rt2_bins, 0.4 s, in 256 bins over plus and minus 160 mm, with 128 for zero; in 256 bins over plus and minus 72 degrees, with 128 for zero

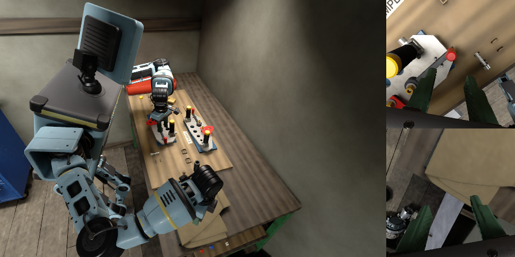R 508 -415 204, 0 0 -100, 52 86 0, 52. L 362 82 166, 5 -3 -100, -60 -80 0, 38. Base. Camera 401 -733 903, 11 74 -67, 99 -8 9

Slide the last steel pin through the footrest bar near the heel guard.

0 128 128 128 128 128 128 133 95 88 90 125 124 189 166 128 128 128
